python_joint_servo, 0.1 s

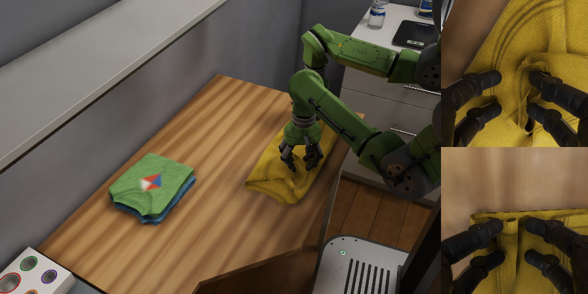R joints 4 -23 25 97 137 124 -40, 357 -218 25, -2 0 -100, -99 13 2, 19, tips 18 -18 146, 18 17 146, -18 18 147, -18 -18 147. L joints -35 -17 25 91 138 125 17, 332 13 30, -3 -2 -100, 90 43 -4, 25, tips 18 20 147, 18 -20 147, -18 -21 147, -18 21 147. Torso joints 784. Base. Camera 209 790 802, 31 -67 -68, -92 -39 -4
right.servo_j([0.076, -0.399, 0.428, 1.685, 2.393, 2.159, -0.701])
right.gripper.move(0.019)
right.move_thumb(0.018, -0.018, 0.146)
right.move_index(0.018, 0.017, 0.146)
right.move_middle(-0.018, 0.018, 0.147)
right.move_ring(-0.018, -0.018, 0.147)
left.servo_j([-0.608, -0.301, 0.435, 1.596, 2.415, 2.174, 0.299])
left.gripper.move(0.025)
left.move_thumb(0.018, 0.020, 0.147)
left.move_index(0.018, -0.020, 0.147)
left.move_middle(-0.018, -0.021, 0.147)
left.move_ring(-0.018, 0.021, 0.147)
torso.move(0.784)
base.move(0.000, 0.000, 0.000)

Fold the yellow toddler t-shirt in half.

right.servo_j([0.074, -0.419, 0.424, 1.704, 2.400, 2.147, -0.692])
right.move_index(0.018, 0.018, 0.147)
left.servo_j([-0.642, -0.312, 0.433, 1.608, 2.405, 2.171, 0.333])
left.move_index(0.018, -0.020, 0.146)
left.move_middle(-0.018, -0.020, 0.147)
left.move_ring(-0.018, 0.020, 0.147)
